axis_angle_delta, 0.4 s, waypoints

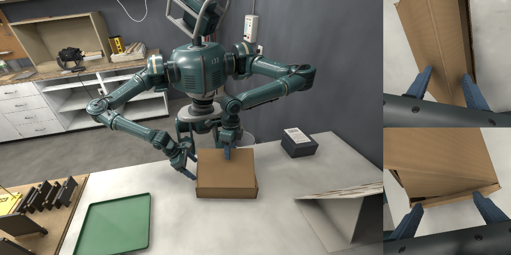R 413 -111 87, 12 55 -83, 98 -22 0, 89. L 433 45 175, 14 -2 -99, -79 59 -13, 53. Base. Camera 926 -128 711, -79 4 -61, 13 99 -10

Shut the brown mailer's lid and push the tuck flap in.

right position: -0.1 -0.2 -1.2; rotation: -0.98 -0.19 0.08 1.8; gripper: 8.9
left position: 0.1 0.1 -0.6; rotation: 0.32 -0.95 -0.03 0.6; gripper: 6.2
base: 0.0 0.0 0.0
